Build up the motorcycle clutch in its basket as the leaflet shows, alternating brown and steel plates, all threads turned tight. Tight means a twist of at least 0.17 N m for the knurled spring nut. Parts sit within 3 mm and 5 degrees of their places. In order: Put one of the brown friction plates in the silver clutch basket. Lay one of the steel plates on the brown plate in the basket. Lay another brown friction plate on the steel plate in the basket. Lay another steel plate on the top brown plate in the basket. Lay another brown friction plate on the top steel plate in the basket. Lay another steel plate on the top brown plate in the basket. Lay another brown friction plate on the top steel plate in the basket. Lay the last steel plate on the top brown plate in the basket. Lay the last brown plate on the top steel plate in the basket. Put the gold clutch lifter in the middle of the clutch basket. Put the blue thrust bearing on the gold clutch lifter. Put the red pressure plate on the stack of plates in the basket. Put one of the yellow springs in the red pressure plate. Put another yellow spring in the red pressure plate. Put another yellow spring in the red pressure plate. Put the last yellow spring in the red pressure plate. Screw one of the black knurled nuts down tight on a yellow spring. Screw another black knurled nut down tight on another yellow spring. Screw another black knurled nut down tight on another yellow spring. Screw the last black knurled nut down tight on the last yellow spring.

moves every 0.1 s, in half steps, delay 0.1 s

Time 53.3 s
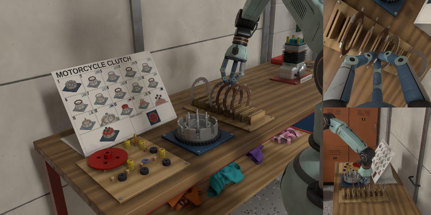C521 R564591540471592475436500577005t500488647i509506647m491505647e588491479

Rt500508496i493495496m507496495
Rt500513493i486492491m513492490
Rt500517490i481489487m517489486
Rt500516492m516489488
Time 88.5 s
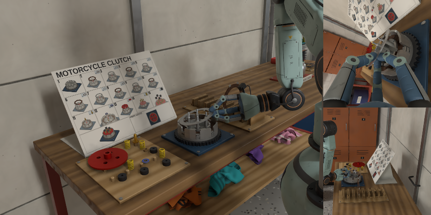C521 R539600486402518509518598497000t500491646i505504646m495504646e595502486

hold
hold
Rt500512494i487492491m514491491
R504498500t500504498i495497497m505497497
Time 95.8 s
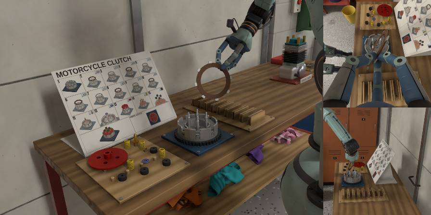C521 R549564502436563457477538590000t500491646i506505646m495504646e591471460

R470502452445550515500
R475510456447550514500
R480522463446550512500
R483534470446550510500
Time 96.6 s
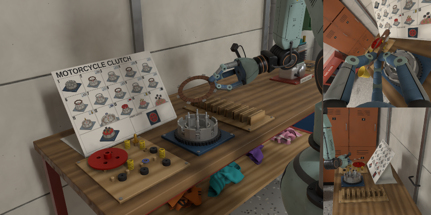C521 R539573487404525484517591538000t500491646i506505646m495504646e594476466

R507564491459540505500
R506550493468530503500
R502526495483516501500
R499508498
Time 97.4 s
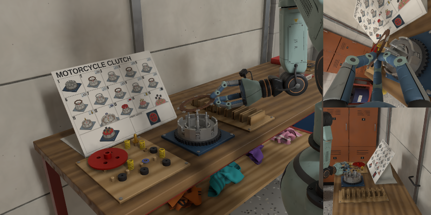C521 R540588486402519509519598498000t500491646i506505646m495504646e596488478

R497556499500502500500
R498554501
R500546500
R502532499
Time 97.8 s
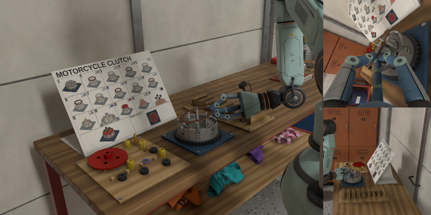C521 R540600485402519510519598498000t500491646i506505646m495505646e596499485

R503516501
hold
hold
hold
R502498499t500508496i491494494m509494494
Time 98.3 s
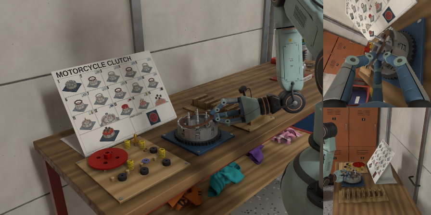C521 R540603486402519510519598498000t500491646i506505646m495505646e596504487

R504498498t500499500i499500500m501500500
R504498500t500498500i502501500m498501500
R506498499499500498500t500496500i504502500m497502500
R510496498499500492500t500491499i509505499m491505499
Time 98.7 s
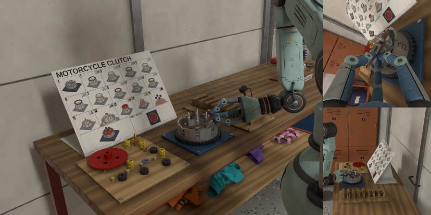C521 R541602485402519510519598498003t500488647i507506646m494505647e596503487

R511496495500500485500t500489499i509505500m489505500
R515496496499500477500t500493500i508504501
R518498497496500471500
R514496498497500467500
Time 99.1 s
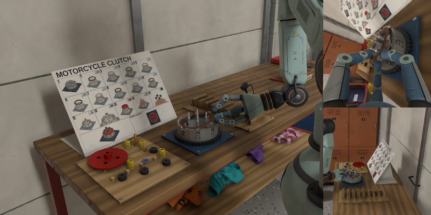C521 R543602485405530510530595497023t500479646i516510646m484510646e597496483

R510492498497500468500i501500500
R506494499498500481500
hold
hold
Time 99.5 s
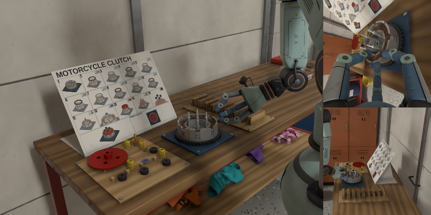C521 R546601484413548509548588495026t500478647i518511647m482511646e595484474

hold
R496472495499494498500t500499500i502501500m498501500
R486446488499484498500
R455436471500458496500
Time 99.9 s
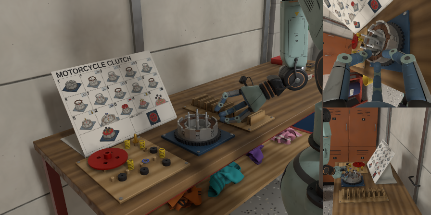C521 R546599484413549508549587496027t500478647i518511646m482511646e595481472

R424438461499434492500t500499500m499500500
R414446457501422487500
R421456458505420482500
R428466464512422477500
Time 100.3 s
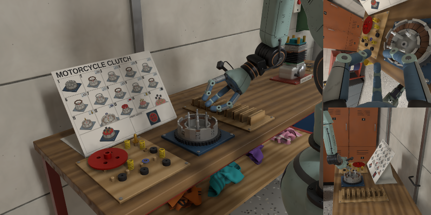C521 R535587477418553478552585514030t500477647i519512647m480512646e584471459

R430476474518424475500
R427488483526428474500
R423500494534432472500
R411508506541436474500
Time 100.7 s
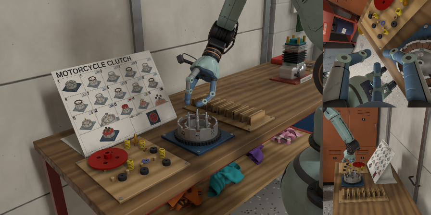C521 R517581469459573445545569557030t500477647i520512647m480512646e570470452

R400512515550440479500
R386510519555448485500
R375506517560454492500
R377512512556462498500
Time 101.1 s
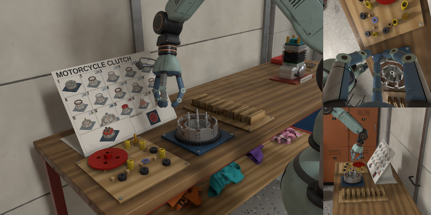C521 R500583471493591460523540589030t500477647i520512647m480512646e553475446

R389524506546470502500
R430554504530482504500
R468578503514492503500
R493576503505496502500
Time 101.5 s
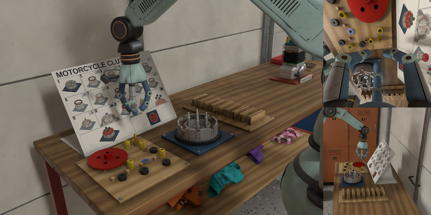C521 R473590474501600498497502600030t500477647i520512647m480512646e539482439

R501562502
R504536500
R503512501
R502502499
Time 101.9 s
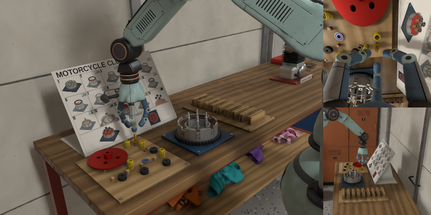C521 R472603474500600500495500600030t500477647i520512647m480512646e535488441

hold
hold
hold
R500516500t500505500i496497500m504498500
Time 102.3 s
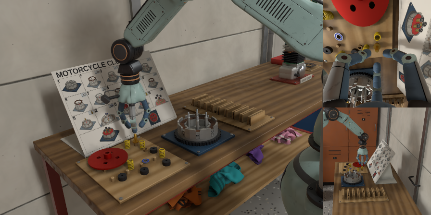C521 R472603474500600500495500600030t500477647i520512647m480512646e535488441

R497532499
R497536497499502498500t500505500i496497500m504498500
R497528499t500505500i496497500m504498500
R499520498t500505500i496498500m504498500
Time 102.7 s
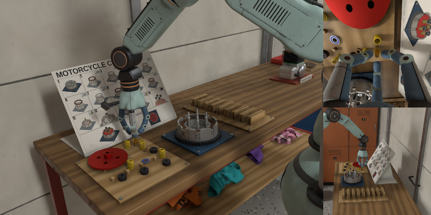C521 R472608474500600500496500600022t500482647i516509647m483510646e533491442

R500508500t500505500i495498500m504497500
Rt500505500i495498500m504497500
Rt500504500i496498500m504497500
Rt500502499i498499499m502499499
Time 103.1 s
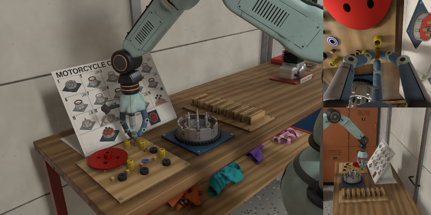C521 R472611474500600500496500600011t500487647i511507647m487507647e532493442

Rt500505497i494496496m506497496
Rt500509495i489493493m511494493
Rt500510495i487492492m512493493
Rt500510495
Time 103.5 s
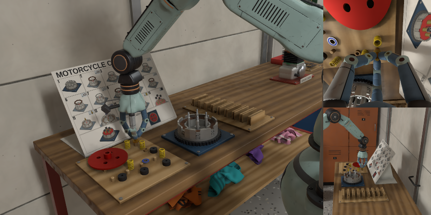C521 R472611474500600500496500600005t500490646i509505646m490506645e532493442

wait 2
R502472499
R506440499501496502500
R521412504501486502500
R541398509500474500500
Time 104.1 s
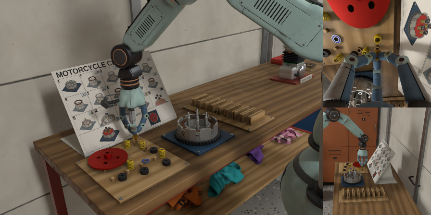C521 R472605474500600500495500600004t500490646i509505646m490506645e534489441

R563400514502466499500
R584414518504462500500
R607446521507462501500
R624476525508462503500
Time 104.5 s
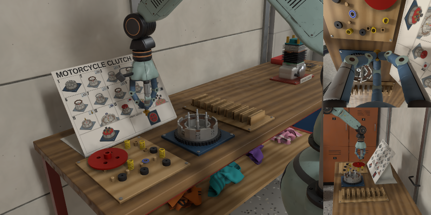C521 R485584477498600502472498596004t500490646i509505646m490506645e549473437

R629494527508464503500
R629502527510466502500
R617512524510468502500
R598524521508472503500
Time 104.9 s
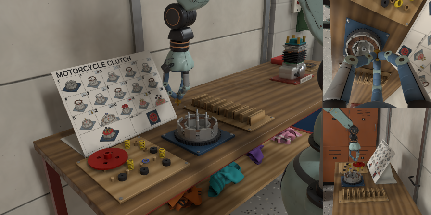C521 R513581483493599508447490584004t500490646i509505646m490506645e567462433

R558542512504484500500
R519558505
R501560502
R498550501
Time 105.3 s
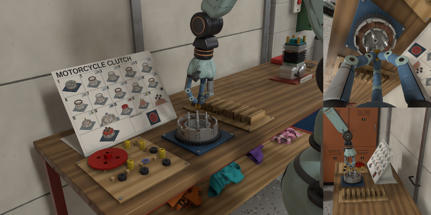C521 R527587486491599510436486576004t500490646i509505646m490506645e570461436

R500528500
R500510500
hold
hold
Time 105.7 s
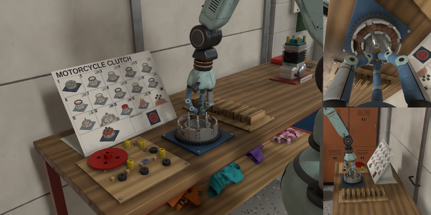C521 R527596486491599510436486576004t500490646i509505646m490506645e567464439

R500500500
R501504497
R500508496
R498508496
R499510498
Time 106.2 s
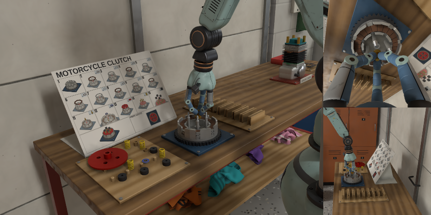C521 R527597485491599511436486576004t500490646i509505646m490506645e566465440

R499510498
R499510498
R499508498
R500508500i487494493m510492494
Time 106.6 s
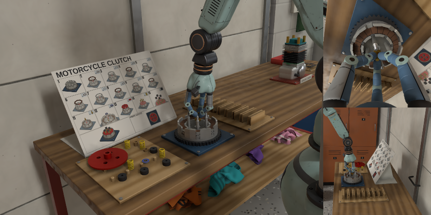C521 R526600485491599511436486576004t500490646i509505646m490506645e565466441

R500510500
R498510501
R498510501
R500510500
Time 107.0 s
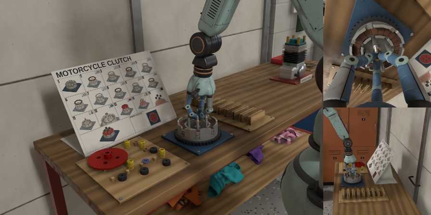C521 R526601485491599511436486576004t500490646i508506646m490505646e564467442

R501510502
R499510503i489492493m512493493
R498510501
R498510501
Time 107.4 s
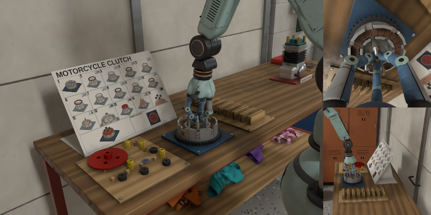C521 R526604485491599511436486576004t500490646i508506646m490505646e563468443

hold
hold
hold
Rt500505498i494496497m506497497
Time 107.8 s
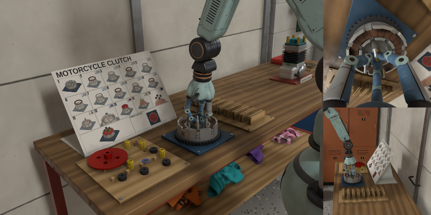C521 R526605485491599511436486576004t500490646i508505646m490505645e562469444

Rt500501500i499500500m501500500
Rt500498500i502501500m498501500
Rt500496500i503502500m496502500
Rt500489500i510505500m491505500
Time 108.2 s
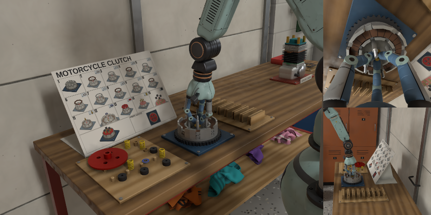C521 R526605485491599511436486576008t500489646i510506646m488506646e562469444

Rt500488500i510506500m490506500
Rt500491500i508504500m494504500
Rm497503501
R500500500t500499500m499502501
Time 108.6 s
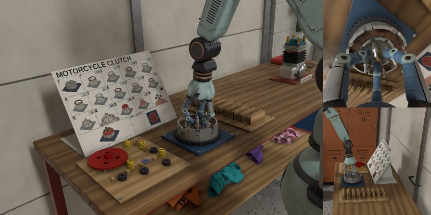C521 R526605485491599511436486576029t500477646i519511646m480511646e562469444

Rm499502501
R500498500
R502498499
R501496497
R501492497
R501476497
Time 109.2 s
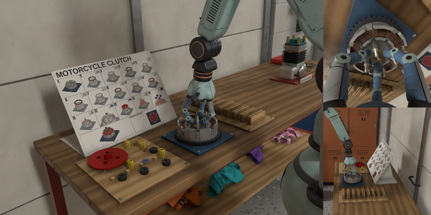C521 R526605485491599511437486576031t500476646i520511646m479512647e563468444

R502454499m501500500
R489440490
R466438471497500497500
R438456446493500494500m500499500
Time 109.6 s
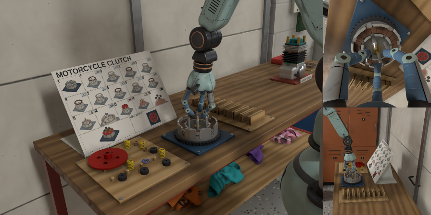C521 R526597484491599511437486576031t500476646i520511646m479512647e567464438

R413486429491502493500
R399504417491502493500
R396510416491502493500
R402516418491500493500
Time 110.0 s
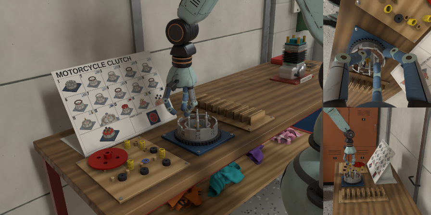C521 R508591469496600505437494577031t500476646i520511646m480512647e560464432

R408528424491500495500
R425546437492502497500
R443564453
R460568467
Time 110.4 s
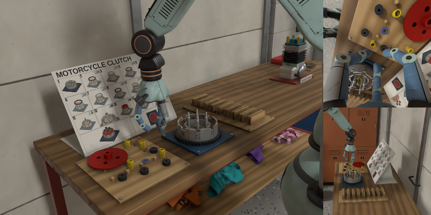C521 R489597452502600499437501578031t500476646i520511646m480512647e546472430

R473560477
R482542484
R493518494
hold
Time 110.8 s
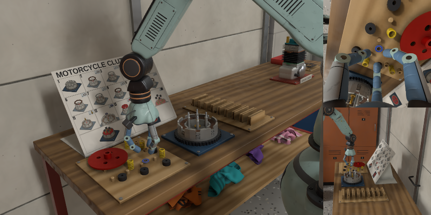C521 R482609446502600499438502578031t500476646i520511646m480512647e536481430

hold
R500500500
R500508500
R499522498
